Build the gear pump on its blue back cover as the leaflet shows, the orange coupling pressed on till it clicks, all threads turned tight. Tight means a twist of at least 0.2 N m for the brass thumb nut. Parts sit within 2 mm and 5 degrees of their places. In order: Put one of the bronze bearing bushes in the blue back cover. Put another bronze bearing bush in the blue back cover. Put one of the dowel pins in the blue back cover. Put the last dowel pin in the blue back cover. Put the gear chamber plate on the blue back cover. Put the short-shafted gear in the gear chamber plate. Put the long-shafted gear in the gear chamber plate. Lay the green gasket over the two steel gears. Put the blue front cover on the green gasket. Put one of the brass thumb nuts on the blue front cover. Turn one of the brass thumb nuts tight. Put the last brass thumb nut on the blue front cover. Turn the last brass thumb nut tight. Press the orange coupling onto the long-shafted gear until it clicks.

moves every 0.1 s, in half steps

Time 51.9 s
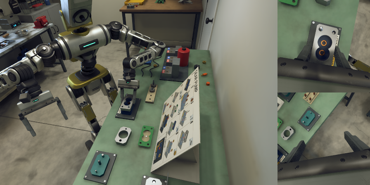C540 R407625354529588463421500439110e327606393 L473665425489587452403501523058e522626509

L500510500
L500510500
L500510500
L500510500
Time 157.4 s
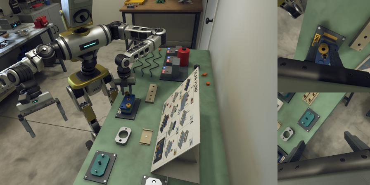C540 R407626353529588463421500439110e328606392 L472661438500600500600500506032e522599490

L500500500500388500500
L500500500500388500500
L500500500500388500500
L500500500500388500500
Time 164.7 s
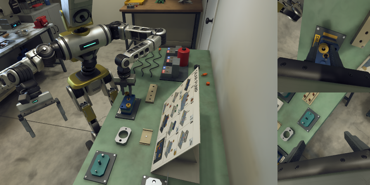C540 R407626353529588463421500439110e328606392 L472661439500600500600500496032e522599490

L500500500500388500500
L500500500500388500500
L500500500500388500500
L500500500500386500500
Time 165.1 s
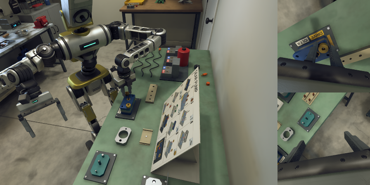C540 R407625353529588463420500439110e328606392 L472661439500600500572500570032e522599490

L500500500500386500500
L500500500500388500500
L500500500500388500500e500500500
L500500500500388500500
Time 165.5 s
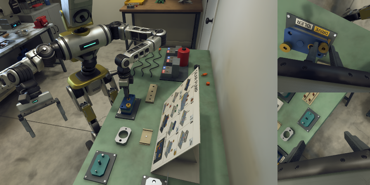C540 R407625353529588463421500439110e328606392 L472661439500600500497500600032e522600490

L500500500500388500500
L500500500500388500500
L500500500500386500500
L500500500500386500500e500498500
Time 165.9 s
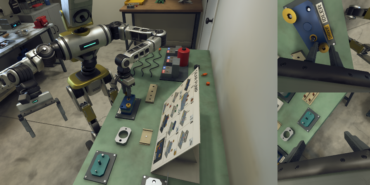C540 R407626353529588463421500439110e328606392 L472661438500600500425500566032e522601490

L500500500500388500500
L500500500500388500500
L500500500500388500500
L500500500500388500500
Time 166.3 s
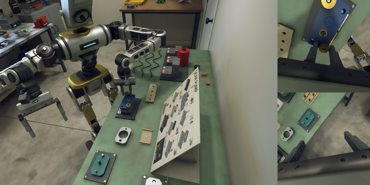C540 R407626353529588463421500439110e328606392 L472661438500600500400500500032e522602491

L500500500500388500500
L500500500500386500500
L500500500500386500500e500500500
L500500500500388500500
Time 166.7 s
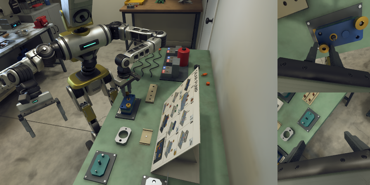C540 R407625353529588463421500439110e328606392 L472661438500600500440500420032e522603491

L500500500500388500500
L500502500502388501500
L500500500502388501500
L500500500500394500500e499498497
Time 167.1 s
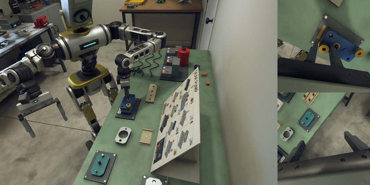C540 R407626353529588463421500439110e328606392 L472661438500600500506500400032e522604491

L500500500500432500500
hold
hold
L500500500500500500487
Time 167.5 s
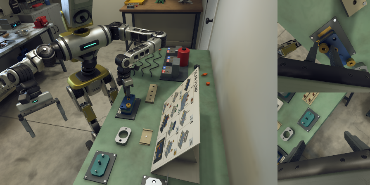C540 R407625353529588463420500439110e328607392 L472661438500600500545500411032e522603491

hold
hold
hold
hold
hold
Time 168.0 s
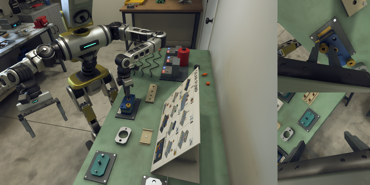C540 R407626353529588463421500439110e328607392 L472661438500600500545500411025e522603491

L499500502500508500500
L499500502500546500500
L499500502500588500492
L499500502500608500500
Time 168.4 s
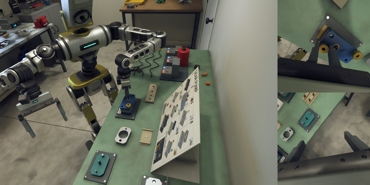C540 R407626353529588463421500439110e328607392 L472661438500600500515500401025e522603491

L499500502500612500500
L499500502500614500500
L499500502500614500500
L499500502500614500500e500492500
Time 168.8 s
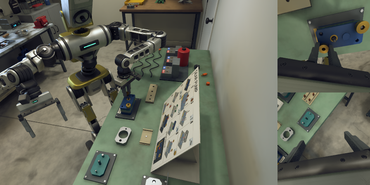C540 R407626353529588463420500439110e328607392 L472661438500600500439500421025e522603490

L499500502500614500500
L499500502500614500500
L499500502500614500500
L501500503500614500500
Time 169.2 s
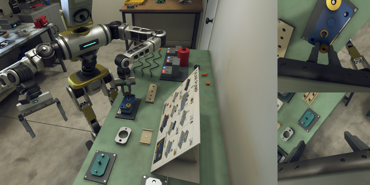C540 R407626353529588463421500439110e327605392 L472661438500600500400500491025e521602490

L501500503500614500500
L501500503500614500500
L501500503500614500500e503490503
L501500503500614500500
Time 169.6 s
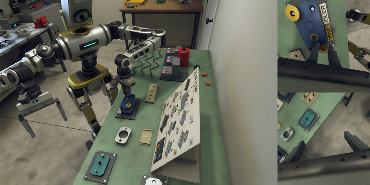C540 R407626353529588463421500439110e328606392 L472661438500600500433500574025e522601490

L501500503500614500500
L501500503500614500500
L501500503500612500500
L502500501500612500500
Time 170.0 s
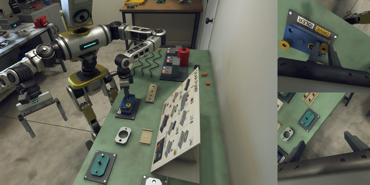C540 R407625353529588463420500439110e328606392 L472661438500600500508500600025e522600490

L502500501500614500500
L502500501500614500500e502490501
L502500501500612500500
L502500501500612500500
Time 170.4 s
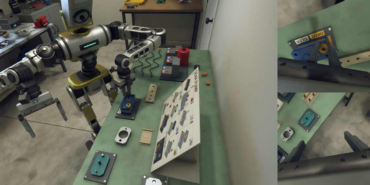C540 R407626353529588463421500439110e328606392 L472661438500600500579500562025e522599490

L502500501500614500500
L502500501500614500500
L502500501500612500500
L500500500500612500500
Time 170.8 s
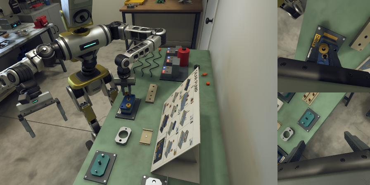C540 R407626353529588463421500439110e328606392 L472661439500600500599500484025e522599490

L500500500500606500500
L500500500500568500500
hold
hold
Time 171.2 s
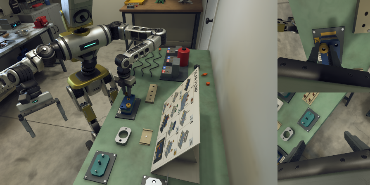C540 R407626353529588463421500439110e328606392 L472661438500600500585500447025e522599490

hold
L500500500500500500510
L500500500500500500507
hold
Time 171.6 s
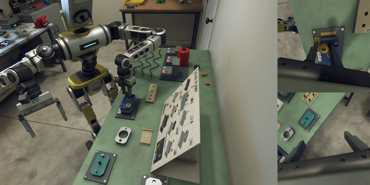C540 R407626353529588463421500439110e328606392 L472661439500600500585500447032e522599490

hold
L500500500500476500500e500494500
L500500500500432500500
L500500500500400500500
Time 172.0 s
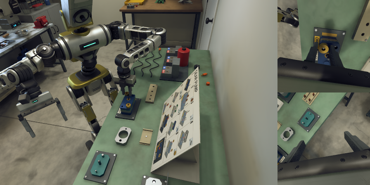C540 R407625353529588463421500439110e328606392 L472661439500600500597500476032e522598490

L500500500500390500500
L500500500500388500500
L500500500500388500500
L500500500500388500500e503498503
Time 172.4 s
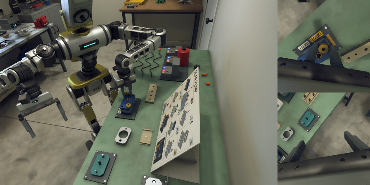C540 R407626353529588463421500439110e328606392 L472661439500600500584500554032e522600490

L500500500500390500500
L500500500500390500500
L500500500500388500500
L500500500500388500500
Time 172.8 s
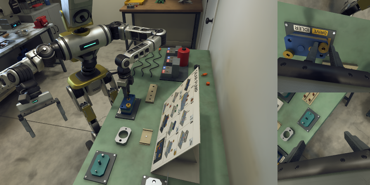C540 R407625353529588463420500439110e328606392 L472661439500600500529500596032e522600490

L500500500500388500500
L500500500500388500500
L500500500500388500500e500498500
L500500500500388500500
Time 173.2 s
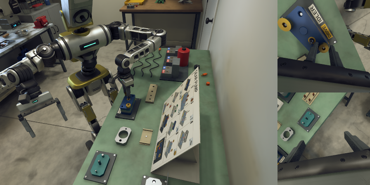C540 R407625353529588463421500439110e328606392 L472661439500600500441500581032e522601490

L500500500500388500500
L500500500500388500500
L500500500500388500500
L500500500500414500500
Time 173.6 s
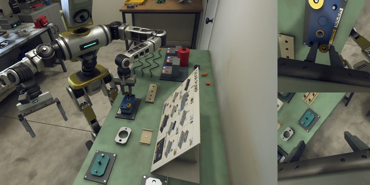C540 R407626353529588463421500439110e328606392 L472661438500600500401500514032e522601491

L500500500501456498500
hold
L500500500500500500500
L500500500500502500485
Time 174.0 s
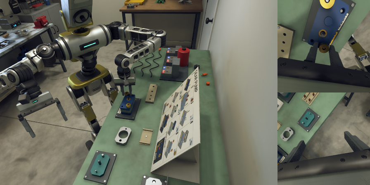C540 R407626353529588463421500439110e328606392 L472661438500600500400500504032e522602490

hold
L500500500500500500500
hold
L500500500500520500500
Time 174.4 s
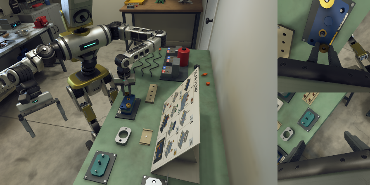C540 R407626353529588463421500439110e328606392 L472661439500600500400500505025e522602490

L500500500500558500500
L500500500500584500490
L500500500500592500500e500492500
L500500500500594500500
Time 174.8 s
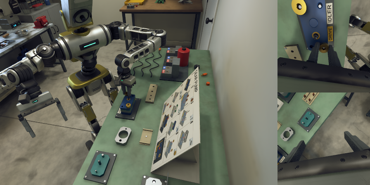C540 R407625353529588463421500439110e328606392 L472661439500600500420500560024e522601490

L500500500500596500500
L500500500500596500500
L500500500500594500500
L500500500500594500500
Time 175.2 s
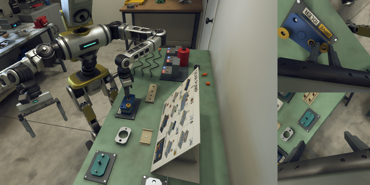C540 R407626353529588463421500439110e328606392 L472661438500600500469500595024e522600490

L499500502500594500500
L499500502500594500500
L499500502500596500500
L499500502500590500500
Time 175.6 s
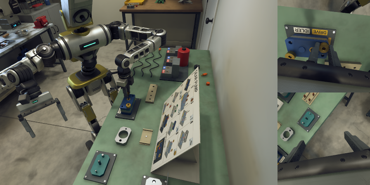C540 R407626353529588463420500439110e328606392 L472661438500600500544500590024e522600490

L499500502500578500500e499492497
L499500502500572500500
L499500502500570500500
L499500502500570500500
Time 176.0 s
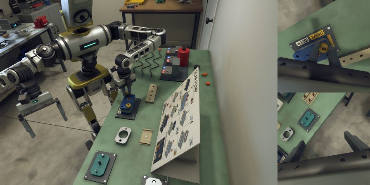C540 R407626353529588463421500439110e328606392 L472661438500600500582500557025e522599490

L499500502500572500500
L501500503500572500500
L502500501500570500500
L502500501500554500500
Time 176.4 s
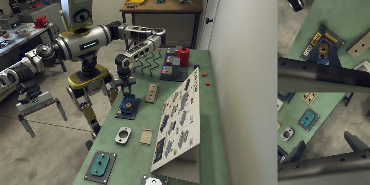C540 R407625353529588463421500439110e328606392 L472661438500600500599501511025e522599490

L500500500500528500500
hold
hold
L502500501501502498510
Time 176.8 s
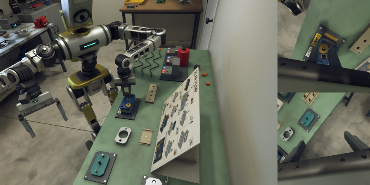C540 R407626353529588463421500439110e328606392 L472661438499600500600501505025e522599490

L502500501500502500508
L500500500500502500500
hold
L500496500
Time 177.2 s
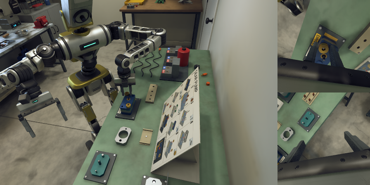C540 R407626353529588463421500439110e328606392 L472661439500600500600500504033e522599490

L502470501500498500500
L506442502500490500500
L523420508504470499500
L546414513506450500500e513450536
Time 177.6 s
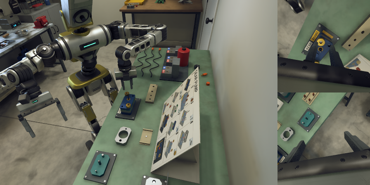C540 R407626353529588463421500439110e328606392 L475648440500600502598500518033e522594492

L570428519508438503500
L584450526507432504503
L588468527509430505500
L585478524507430504500
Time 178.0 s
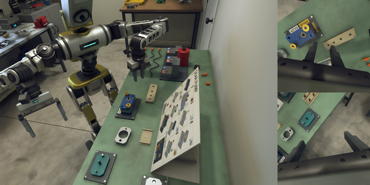C540 R407625353529588463421500439110e328606392 L490639444496600505581501558036e527588505

L579484522507430504500
L577488521506430506500
L573492520504430508500e507498549
L572494518504430508504
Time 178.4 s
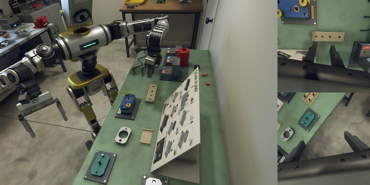C540 R407625353529588463421500439110e328606392 L509636449487599505536501593037e529589516

L570494517502432507500
L568496516502432507500
L567498514499430508500
L567498514499430508503
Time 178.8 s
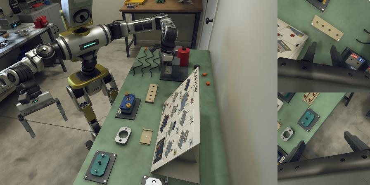C540 R407626353529588463421500439110e328606392 L523635452480598497485500599043e530590525

L567498514497430508500
L567500514497430508500
L567502514496430507500e497498535
L568502512496432507503e496496530
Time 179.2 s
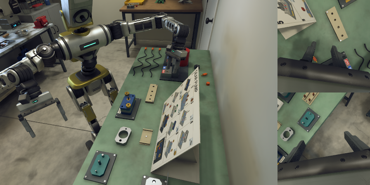C540 R407626353529588463421500439110e328606392 L538635455479596483438500578046e529591532

L570500513494432504500e496502530
L571502513494430504500
L573504516492430504500
L571508515492430504500
